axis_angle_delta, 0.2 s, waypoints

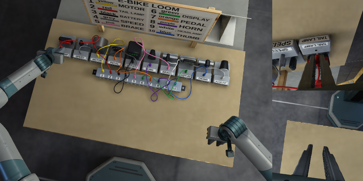R 448 -396 1033, -17 0 -98, 0 100 0, 28. L 807 461 891, 61 0 -79, 0 100 0, 12. Base. Camera 340 -67 2308, 22 5 -98, 19 -98 -1

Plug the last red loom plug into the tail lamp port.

right position: 0.0 0.0 0.0; rotation: 0.99 -0.06 -0.10 0.1
left position: -0.1 -0.1 -0.3; rotation: -0.91 0.12 0.39 0.1; gripper: 0.0
base: 0.0 0.0 0.0
